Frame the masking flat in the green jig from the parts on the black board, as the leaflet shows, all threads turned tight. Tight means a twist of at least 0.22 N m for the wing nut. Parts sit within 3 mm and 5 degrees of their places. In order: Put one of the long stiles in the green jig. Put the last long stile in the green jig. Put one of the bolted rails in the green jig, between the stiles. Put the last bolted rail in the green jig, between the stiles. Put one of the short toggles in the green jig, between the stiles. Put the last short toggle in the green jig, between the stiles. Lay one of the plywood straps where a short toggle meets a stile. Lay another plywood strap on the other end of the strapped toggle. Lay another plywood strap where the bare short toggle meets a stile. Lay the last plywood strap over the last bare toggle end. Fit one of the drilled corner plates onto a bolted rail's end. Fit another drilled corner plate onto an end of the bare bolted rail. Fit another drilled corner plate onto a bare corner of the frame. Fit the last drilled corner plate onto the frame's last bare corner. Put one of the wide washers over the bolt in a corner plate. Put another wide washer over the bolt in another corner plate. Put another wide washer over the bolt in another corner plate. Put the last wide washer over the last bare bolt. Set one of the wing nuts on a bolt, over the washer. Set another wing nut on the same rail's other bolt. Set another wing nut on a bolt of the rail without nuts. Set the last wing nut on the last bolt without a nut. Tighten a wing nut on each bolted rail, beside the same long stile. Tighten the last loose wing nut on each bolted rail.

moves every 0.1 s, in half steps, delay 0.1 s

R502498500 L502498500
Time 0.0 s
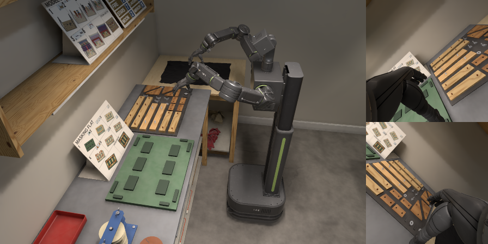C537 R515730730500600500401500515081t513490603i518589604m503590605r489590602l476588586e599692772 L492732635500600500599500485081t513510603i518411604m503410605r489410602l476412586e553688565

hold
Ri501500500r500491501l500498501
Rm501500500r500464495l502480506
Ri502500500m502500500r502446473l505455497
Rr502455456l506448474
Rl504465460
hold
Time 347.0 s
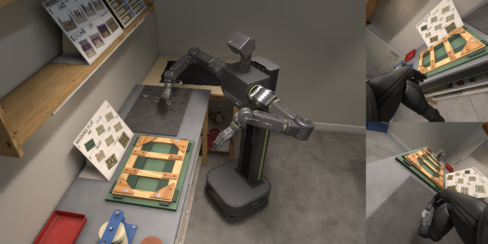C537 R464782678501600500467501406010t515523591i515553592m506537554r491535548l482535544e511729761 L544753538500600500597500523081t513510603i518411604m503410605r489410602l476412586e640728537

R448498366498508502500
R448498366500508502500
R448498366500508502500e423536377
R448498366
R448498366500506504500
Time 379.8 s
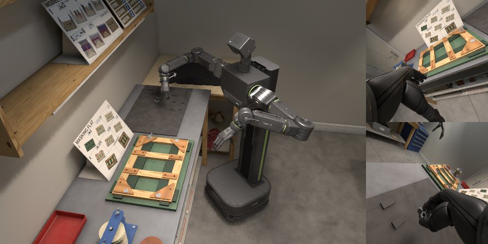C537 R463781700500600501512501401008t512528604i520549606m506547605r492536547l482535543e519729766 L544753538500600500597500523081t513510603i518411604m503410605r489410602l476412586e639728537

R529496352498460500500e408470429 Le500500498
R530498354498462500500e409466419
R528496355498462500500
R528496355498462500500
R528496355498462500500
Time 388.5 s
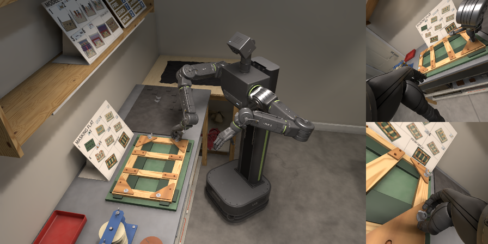C537 R480794602500600500414500552027t512520605i520560605m505559606r492535550l482534545e497709654 L545753538500600500597500523081t513510603i518411604m503410605r489410602l476412586e640729537

Rr500499504l501499503
R500490502l500499502e506490497
R500472502l500500501e510474499
R498450516500494500500l500500501e505454514
R488434545500484500500e495428547
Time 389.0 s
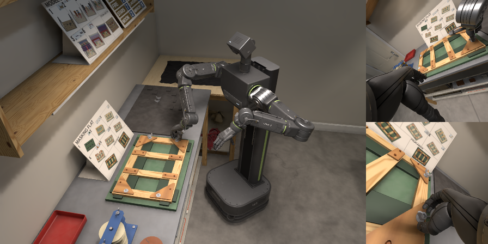C537 R480793602500600500414500552028t512519605i520560605m505559606r492534555l482533549e497707654 L545753538500600500597500523081t513510603i518411604m503410605r489410602l476412586e640729537

R478434581500470500500e480420582
R467452612500458500500e471424611
R463474632502450500500e465438634
R462490641502446498500e467454648
R462496643502444498500e461484673
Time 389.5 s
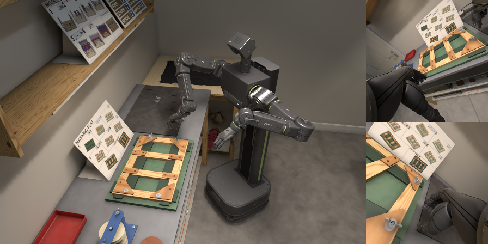C537 R475782618499600500405500532028t512519605i520560605m505559606r492534555l482533550e494693670 L545753538500600500597500523081t513510603i518411604m503410605r489410602l476412586e639729537

R464498642502444498500e460520701
R464500644500444498500e471552728
R462502644500444500500e494576740
R462502644500444500500e525598747
R462500644500444500500e560614741
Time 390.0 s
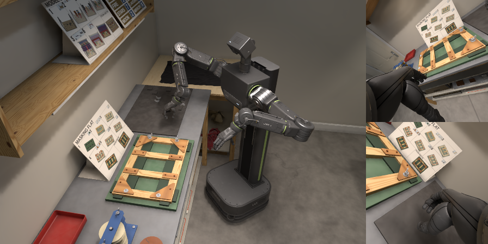C537 R467782646501600500400501493028t512519605i520560605m505559606r492534555l482533550e487696712 L545753538500600500597500523081t513510603i518411604m503410605r489410602l476412586e640729537

R462500644500444500500e590630720
R460500645500444502500e616636693
R460502645500444502500e626624654
R458502647500444502500e626604616
R458500647500444502500e611574583
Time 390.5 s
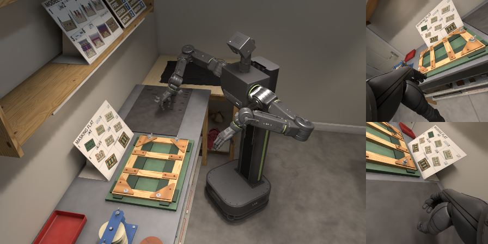C537 R459782675501600500411501454028t512519605i520560605m505559606r492534555l482533550e505721755 L545753538500600500597500523081t513510603i518411604m503410605r489410602l476412586e640729537

R458498645500444502500e590550557
R460500645500442502500e566530538
R460500645500442502500e547520523
R460498643500442502500
R460496643500442502500
